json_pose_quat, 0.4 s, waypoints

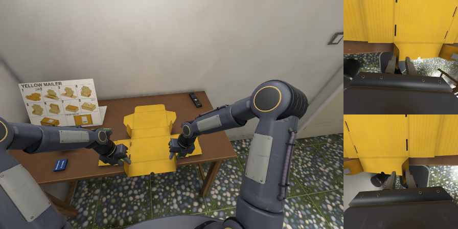R 432 -76 81, 1 33 -94, -1 -94 -33, 26. L 434 163 81, 0 -33 -94, -1 -94 33, 26. Base. Camera 54 -11 766, 70 -10 -71, -13 -99 0
{"right": {"position": [0.432, -0.076, 0.081], "rotation": [0.170, -0.985, 0.003, -0.002], "gripper": 0.026}, "left": {"position": [0.434, 0.163, 0.081], "rotation": [0.169, 0.986, -0.005, 0.000], "gripper": 0.026}, "base": [0.000, 0.000, 0.000]}

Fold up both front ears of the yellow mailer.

{"right": {"position": [0.433, -0.026, 0.059], "rotation": [0.214, -0.977, 0.005, 0.000]}, "left": {"position": [0.433, 0.113, 0.059], "rotation": [0.213, 0.977, -0.005, 0.000]}}
